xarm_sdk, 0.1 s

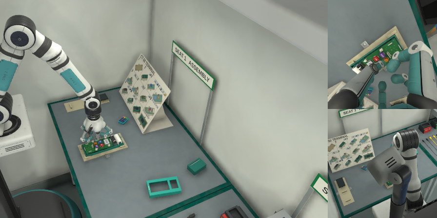R 438 -72 86, 0 0 -100, 0 100 0, 20, tips 0 0 146, 26 -9 108, 16 22 108, -16 22 108, -26 -8 108. Base. Camera 182 -1125 1182, 40 66 -64, 88 -46 7
arm.set_servo_cartesian([438.2, -71.8, 85.7, 179.9, 0.0, -179.7])
arm.set_gripper_position(110)
arm.move_thumb(0.0, 0.2, 146.3)
arm.move_index(25.7, -8.6, 108.0)
arm.move_middle(16.3, 21.6, 108.5)
arm.move_ring(-16.1, 22.2, 107.9)
arm.move_little(-25.9, -8.2, 108.3)
base.move(0.0, 0.0, 0.0)

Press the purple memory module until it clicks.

arm.set_servo_cartesian([438.0, -71.5, 85.2, 180.5, 0.0, -179.7])
arm.set_gripper_position(112)
arm.move_thumb(0.0, 0.4, 146.5)
arm.move_index(25.6, -8.3, 108.8)
arm.move_middle(16.4, 21.6, 108.4)
arm.move_ring(-16.1, 22.3, 107.8)
arm.move_little(-26.0, -8.5, 108.9)
